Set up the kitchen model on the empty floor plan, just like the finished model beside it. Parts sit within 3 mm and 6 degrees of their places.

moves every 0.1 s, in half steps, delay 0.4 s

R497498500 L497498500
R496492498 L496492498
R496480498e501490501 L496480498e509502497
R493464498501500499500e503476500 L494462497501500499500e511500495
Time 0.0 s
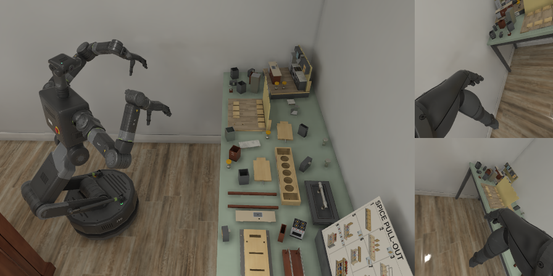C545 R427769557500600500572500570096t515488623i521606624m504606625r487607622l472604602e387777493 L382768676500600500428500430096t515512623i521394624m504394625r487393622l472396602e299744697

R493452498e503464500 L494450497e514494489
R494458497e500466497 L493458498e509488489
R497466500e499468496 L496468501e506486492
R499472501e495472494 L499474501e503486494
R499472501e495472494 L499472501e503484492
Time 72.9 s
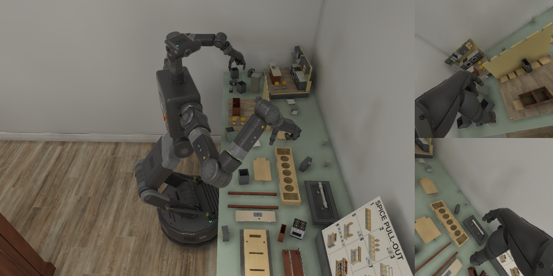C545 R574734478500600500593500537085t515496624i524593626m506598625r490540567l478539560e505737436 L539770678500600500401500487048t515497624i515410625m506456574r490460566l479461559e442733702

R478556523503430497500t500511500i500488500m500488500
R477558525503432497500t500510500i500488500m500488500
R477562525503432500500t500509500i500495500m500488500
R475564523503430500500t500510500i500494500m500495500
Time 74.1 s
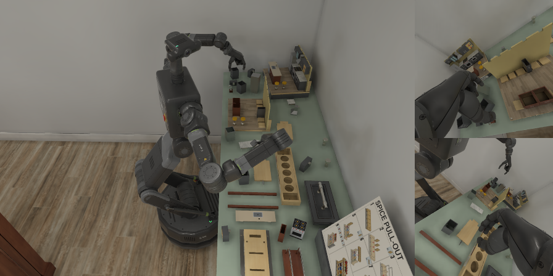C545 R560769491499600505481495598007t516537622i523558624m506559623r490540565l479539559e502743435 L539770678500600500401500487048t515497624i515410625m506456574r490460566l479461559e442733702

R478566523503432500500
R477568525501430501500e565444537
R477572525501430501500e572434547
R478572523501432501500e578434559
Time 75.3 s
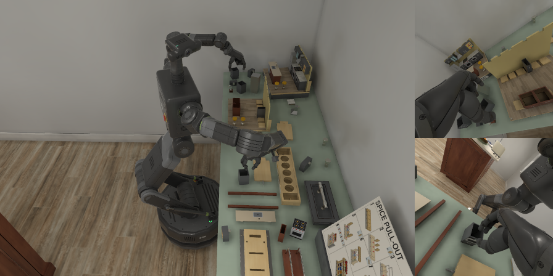C545 R546809504490600500401490503018t515530625i524563626m506563625r490540566l479539559e537719458 L540771678500600500401500487048t515497624i515410625m506456574r490460566l479461559e442733702

R499500499500500500500
hold
hold
R500498500
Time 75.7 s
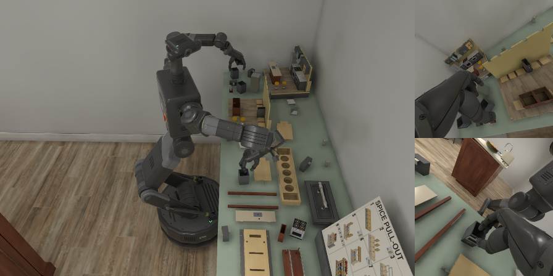C545 R545813505490599498401490492018t515530625i524563626m506563625r490540566l479539559e543718465 L540770678500600500401500487048t515497624i515410625m506456574r490460566l479461559e442733702

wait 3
R500498500
hold
hold
R500514500500498500500
R499530501t500504500i500496500m500498501
R499540501503496500500t500506500i500493500m500496501
R500534503t500506500i500493500m500495500
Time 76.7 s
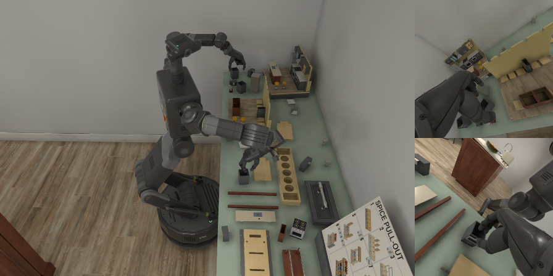C545 R545813505490599498401490492018t515530625i524563626m506563625r490540566l479539559e543717466 L540771678500600500401500487048t515497624i515410625m506456574r490460566l479461559e442734702

R500522500t500506499i500493499m500494499
Rt500505499i500493499m500494499
Rt500504500m500495500
Rt500499500i500499500m500495500
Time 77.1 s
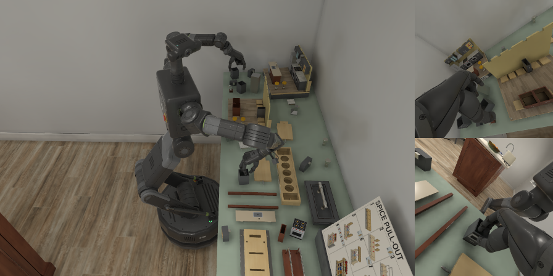C545 R545818505490599499401490490012t515533625i524559626m506561626r490540566l479539559e545719467 L540771678500600500401500487048t515497624i515410625m506456574r490460566l479461559e442734702

Rt500502499i499498499m500499499
Rt501510497i498495498m500498498r500500498l500500499
Rt502516494i498492497m500496497r500500497l500500497
R500498500t502517494i498492497m499494497r500500497l501500497
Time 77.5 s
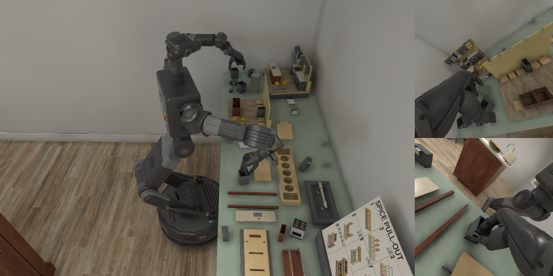C545 R545821505490599499401490489001t515538625i524553626m506554626r490540566l479539559e546721468 L540771678500600500401500487048t515497624i515410625m506456574r490460566l479461559e442734702

Ri498491497m499493497r500500497
R500488500r500500497l501501498
R500472500r500500497l500500498
R503454503500510500500r500500497l500500498
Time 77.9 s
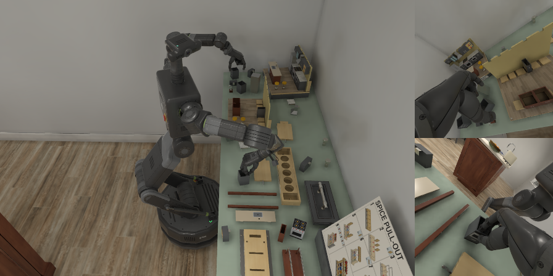C545 R545821505490599499401490489000t515540624i524552626m506554625r490540564l479540557e546721468 L540771678500600500401500487048t515497624i515410625m506456574r490460566l479461559e442734702

R511440506500526500500m500493496r500501497l500500498
R521430510499544499500
R529424514500560497500r500501498l500501498
R532424516500568497500
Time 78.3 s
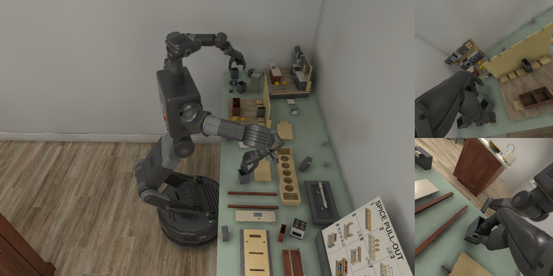C545 R545818505490599499401490490000t515539624i524551626m506554625r490540560l479540555e545720467 L540771678500600500401500487048t515497624i515410625m506456574r490460566l479461559e442734702

R532426516500570497500e452486458
R532432516499570499500r499501499l500501499
R533436518499570499500
R533438518499570499500
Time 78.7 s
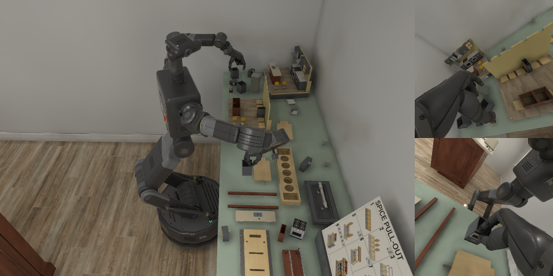C545 R550804508492600502403491522000t515539624i524551626m506554625r490541557l479541552e538716460 L540771678500600500401500487048t515497624i515410625m506456574r490460566l479461559e442734702

R532438519499568499500r500502499
R532438519499570499500
R532438519499570499500e457498475
R532440519497570500500e460490480
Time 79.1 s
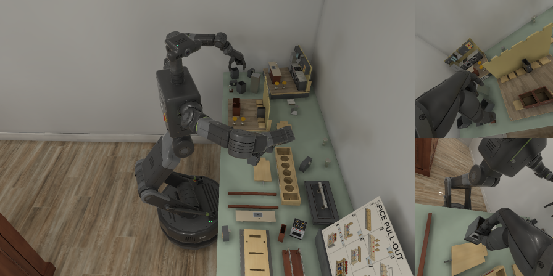C545 R556792511494600504420493560000t515539624i524551626m507554625r490542556l478542551e529714452 L540770678500600500401500487048t515497624i515410625m506456574r490460566l479461559e442733702

R533440518497570500500e464488485
R533440521497570500500e466478491
R535438519499570499500e469462499
R533440521497570500500e471442511
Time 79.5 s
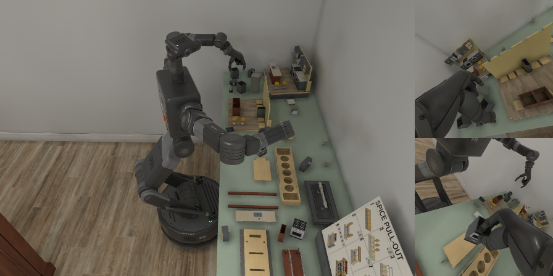C545 R563779515498600505462494593000t515539624i524551626m507554625r490543556l478542551e520714446 L540771678500600500401500487048t515497624i515410625m506456574r490460566l479461559e442733702

R532442519499570501500e472424523
R533444521499570501500e472406540
R535448519499570501500e473396556
R535452519499568501500e478404562
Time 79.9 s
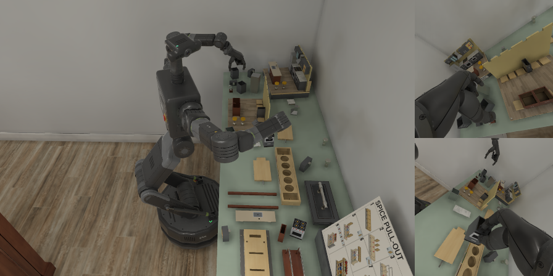C545 R570767519501600504510496599000t515539624i524551626m507554625r490543556l478542551e513710444 L540770678500600500401500487048t515497624i515410625m506456574r490460566l479461559e442733702

R532458519499568501500e484418562
R529464516499562501500e490434559
R525470515499552501500e494446555
R521474510499542501500e499460545
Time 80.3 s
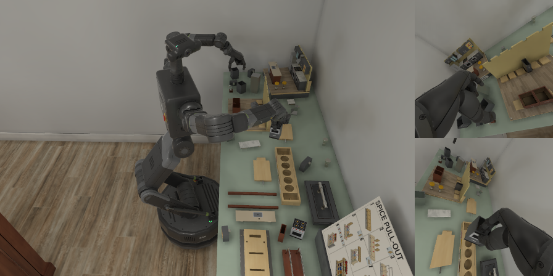C545 R576758522501600502549498587000t515539624i524551626m507554625r490543556l478542551e508692451 L539771678500600500401500487048t515497624i515410625m506456574r490460566l479461559e442734702

R517482509500532500500e501476533
R510490505500520500500e501488518
Re501496507
hold
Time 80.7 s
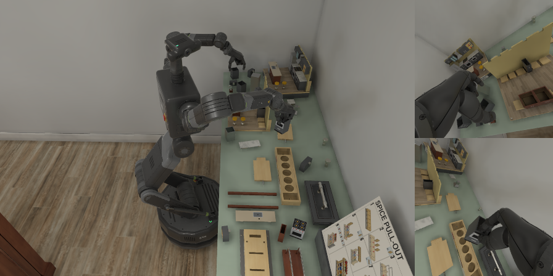C545 R582750526500600500583499556000t515539624i524551626m507554625r490543556l478542551e505678463 L539770678500600500401500487048t515497624i515410625m506456574r490460566l479461559e442733702

hold
hold
hold
hold
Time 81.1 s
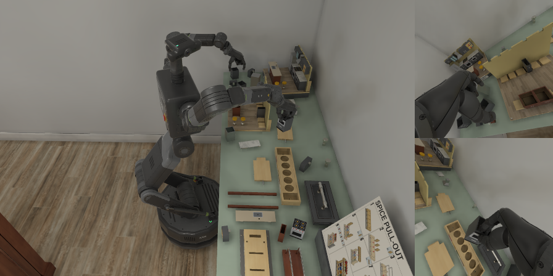C545 R584748527500600500589500546000t515539624i524551626m507554625r490543556l478542551e506675468 L539771678500600500401500487048t515497624i515410625m506456574r490460566l479461559e442733702

R500496494
R500494486500502500500
R499492470501506501500
R498490455500510500500e480520467
R496490440500512500500t503516494m499494497e476530454
R492494430500512500500e470540445
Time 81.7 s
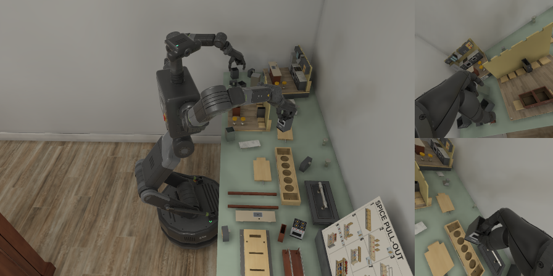C545 R584748527500600500589500546000t515539624i524551626m507554625r490543556l478542551e505675467 L539771678500600500401500487048t515497624i515410625m506456574r490460566l479461559e442733702

R488498423500514500500e469550438
R488508423499514501500e471564434
R486516427499514501500e478578433
R488526440499510501500e486590436
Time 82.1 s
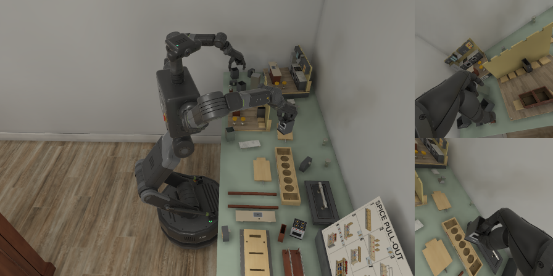C545 R584746519500600500591500541000t515539624i524551626m506554625r490543556l478542551e502679461 L539771678500600500401500487048t515497624i515410625m506456574r490460566l479461559e442733702

R488530459500508500500e497600442
R494534476e514608451
R497532491e528610463
R501526501e539614474
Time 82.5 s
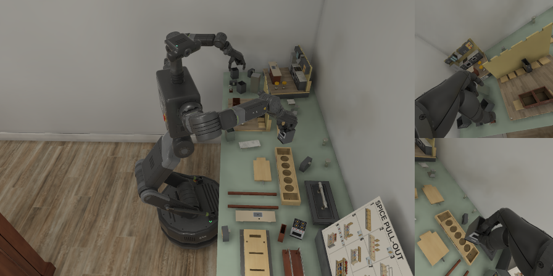C545 R581747504500600500595500532000t515539624i524551626m506554625r490543556l478542551e496691448 L539771678500600500401500487048t515497624i515410625m506456574r490460566l479461559e442733702

R501522510499498501500e546618484
R502520514e548608496
R504518518497496500500e545582507
R505516526499494499500e539564510
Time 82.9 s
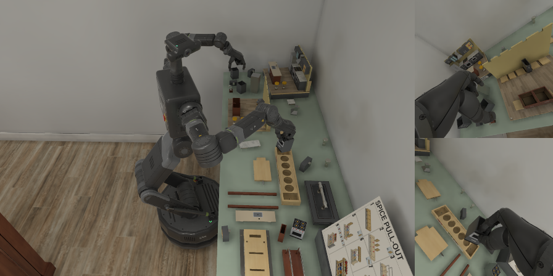C545 R579754498500600501596499529000t515539624i524551626m506554625r490543556l478542551e498712438 L539770678500600500401500487048t515497624i515410625m506456574r490460566l479461559e442733702

R508514534500492500500
R509512544500492500500e556558524
R513506554499490501500e554524526
R512498560499488501500e556508530
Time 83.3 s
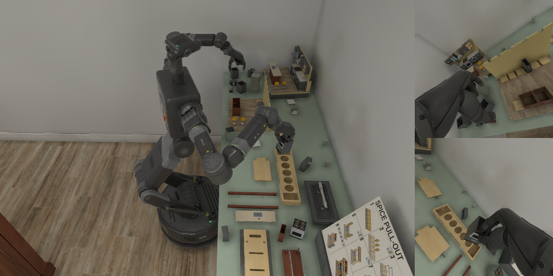C545 R580758500500600500595500530000t515539624i524551626m506554625r490543556l478542551e507733437 L540770678500600500401500487048t515497624i515410625m506456574r490460566l479461559e442733702

R511490567500488500500e564518539
R510488565500490500500e561520538
R508480558501490499500
R506478550501492499500
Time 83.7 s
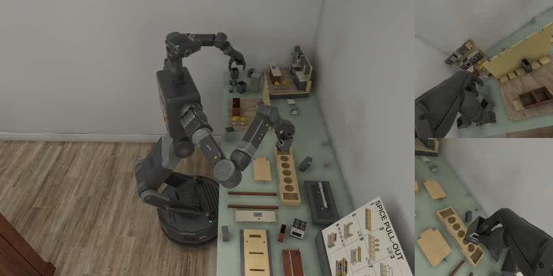C545 R582761508500600500594500535000t515539624i524551626m506554625r490543556l478542551e517743441 L540771678500600500401500487048t515497624i515410625m506456574r490460566l479461559e442734702

R503480538500494500500
R501486527500496500500
R501492516
R500496506
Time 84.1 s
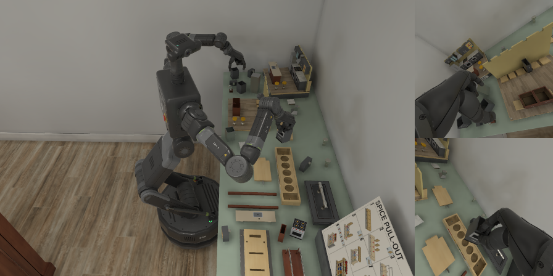C545 R584758521500600500590500543000t515539624i524551626m506554625r490543556l478542551e529746449 L540771678500600500401500487048t515497624i515410625m506456574r490460566l479461559e442734702

hold
Ri497491496
hold
hold
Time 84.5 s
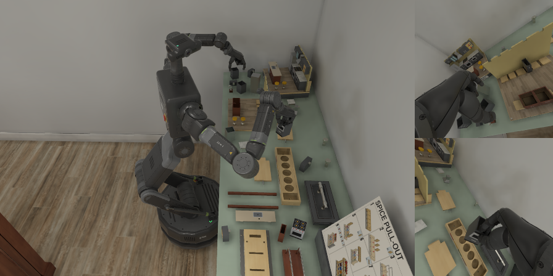C545 R584756527500600500589500545000t515539624i524551626m506554625r490543556l478542551e535747454 L540771678500600500401500487048t515497624i515410625m506456574r490460566l479461559e442734702

R497480511500502500500
R492468529500504500500e532486531
R485480569500512497500
R479504606500518497500
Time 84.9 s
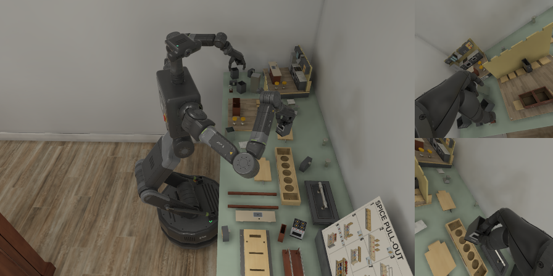C545 R584756527500600500589500545000t515539624i524551626m506554625r490543556l478542551e535747454 L540770678500600500401500487048t515497624i515410625m506456574r490460566l479461559e442734702

R472518631502520496500e578500608
R471514638502522496500e572470608
R469510636502524496500e561436605
R469508634502524496500e551416612
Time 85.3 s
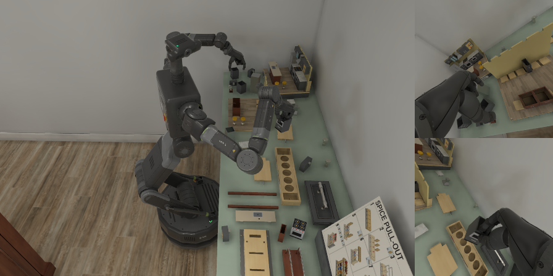C545 R583752533501600500591499542000t515539624i524551626m506554625r490543556l478542551e541746459 L540770678500600500401500487048t515497624i515410625m506456574r490460566l479461559e442733702

R469510634502524496500e539404620
R471510632502522496500e523400629
R472508631502522496500e508400636
R471512632502524496500e496420650
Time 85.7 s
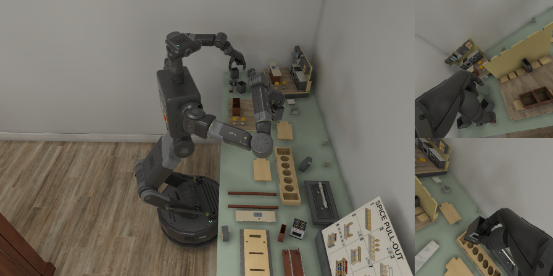C545 R578755559503600500596497528000t515539624i524551626m506554625r490543556l478542551e555741480 L540771678500600500401500487048t515497624i515410625m506456574r490460566l479461559e442733702

R471522629502524496500e483440654
R471538624502522496500e479478647
R477564601502518496500e480514627
R481594579500514497500
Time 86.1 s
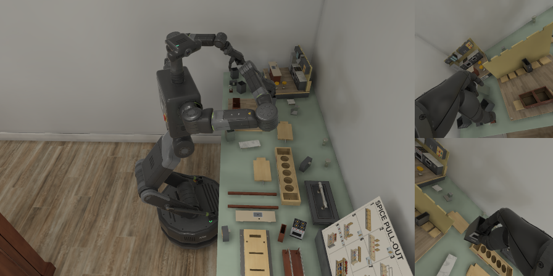C545 R573757583506600500599494515000t515539624i524551626m506554625r490543556l478542551e560722505 L540771678500600500401500487048t515497624i515410625m506456574r490460566l479461559e442734702

R487616556501510499500
R489626544501506499500e494602561
R492630529501504499500e495624544
R494630520501504499500e491634528
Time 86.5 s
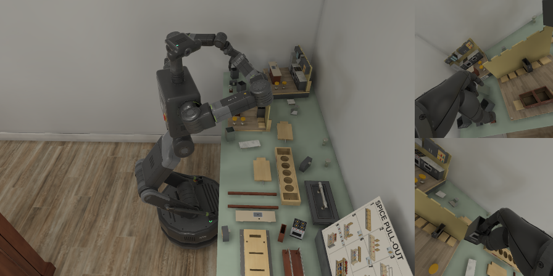C545 R567765611509600499600491498000t515539624i524551626m506554625r490543556l478542551e556716534 L540771678500600500401500487048t515497624i515410625m506456574r490460566l479461559e442733702

R503614511e487616515
R508598506e486602505
R514568503e486576500
R514542500e490546498
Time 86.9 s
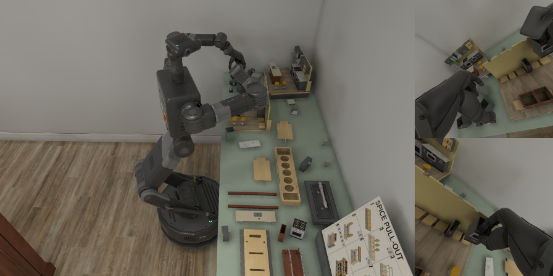C545 R565790621509600498599491492000t515539624i524551626m506554625r490543556l478542551e555734547 L540771678500600500401500487048t515497624i515410625m506456574r490460566l479461559e443733702

R511520500
R504510499
R501502499
hold
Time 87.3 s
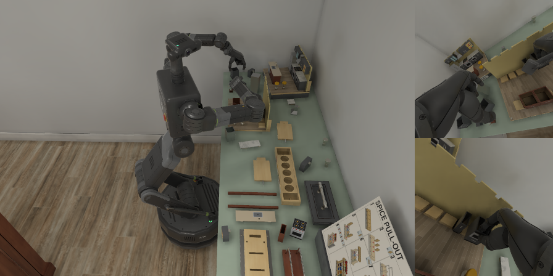C545 R567810623509600498599490491000t515539624i524551626m506554625r490543556l478542551e552755549 L540771678500600500401500487048t515497624i515410625m506456574r490460566l479461559e443733702

hold
hold
hold
hold
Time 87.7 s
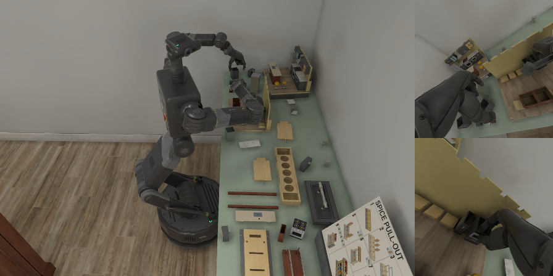C545 R568813624510600498599490491000t515539624i524551626m506554625r490543556l478542551e552757549 L540771678500600500401500487048t515497624i515410625m506456574r490460566l479461559e443733702

R497496494
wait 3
R504502502501502499500
R507506504504504496500e491518505
R510510507506504495500e490526504
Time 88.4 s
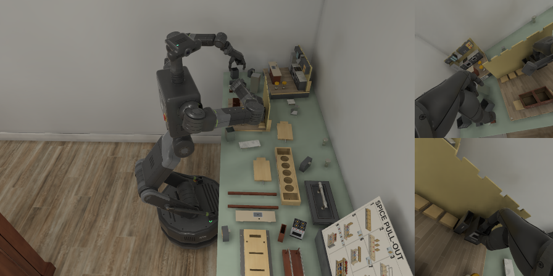C545 R568813623510600499599490491000t515539624i524551626m506554625r490543556l478542551e552757548 L540771678500600500401500487048t515497624i515410625m506456574r490460566l479461559e443733702

R507510507506504495500e489526505
R507512504504504496500
R503514503
R500518500
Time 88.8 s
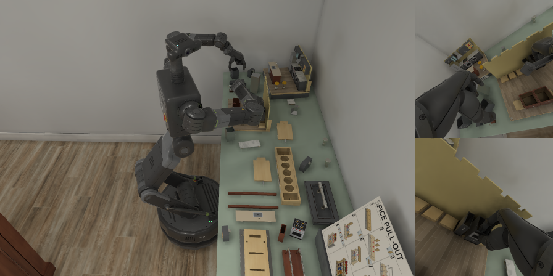C545 R569814624511599500599489489000t515539624i524551626m506554625r490543556l478542551e551758548 L540771678500600500401500487048t515497624i515410625m506456574r490460566l479461559e443733702

R499516499501500499500
hold
R500502497
hold
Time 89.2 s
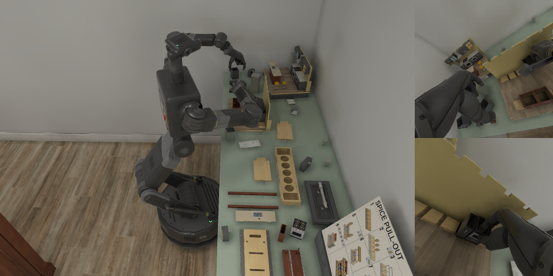C545 R571817625513599502598487487000t515539624i524551626m506554625r490543556l478542551e550762549 L540771678500600500401500487048t515497624i515410625m506456574r490460566l479461559e443733702

hold
hold
Rt501512496i498493498m500496499
R499496499t500504499i499498500m500499500
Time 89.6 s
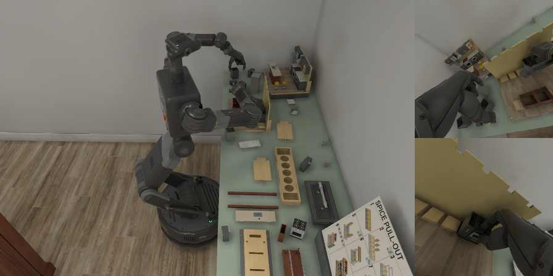C545 R571819626514599503598486487000t515539624i524551626m506554625r490543556l478542551e549764549 L540771678500600500401500487048t515497624i515410625m506456574r490460566l479461559e443733702

Rt500499500i500500499m500501500
Rt500499500i500502500
R499496496t500498500i500503500m500502500
R499490496i500504500m500503500
R500468497t500495499i501510499m500506500r500499501l500499501
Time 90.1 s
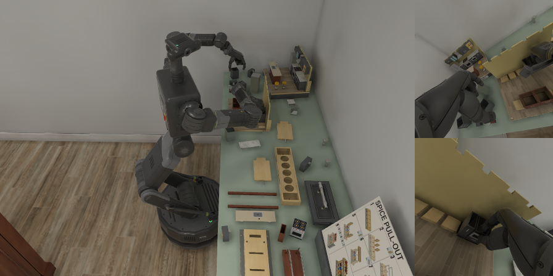C545 R571819626514599502598486487000t515539624i524553626m506554626r490543556l478542551e549764549 L540771678500600500401500487048t515497624i515410625m506456574r490460566l479461559e443733702

R499442499t501500499i501508499m500500499r500499502
R499408499t500495500i501513500m500504500l500500503
R499386496t500490500i500511499m500509500r500498506l501499503e518436502
R503370489500498500500t500485501i500513500m500515501r500499504l501497504e524406494
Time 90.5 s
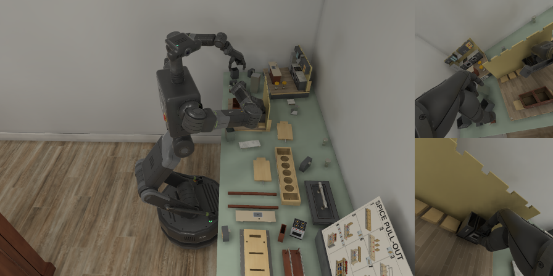C545 R571818625514599502598486487004t515536625i523552626m506557625r490543556l478542551e549763549 L540771678500600500401500487048t515497624i515410625m506456574r490460566l479461559e443733702

R505374473499496501500t500483500i500514499m500517500l501498503e526390481
R509398437500490503500t500482500i500517500m500518500r500500502l501499503e534406437
R516432400500484506500t500488500e538444395
R522460372500480506500m500507500r500500502l500500502e536474364
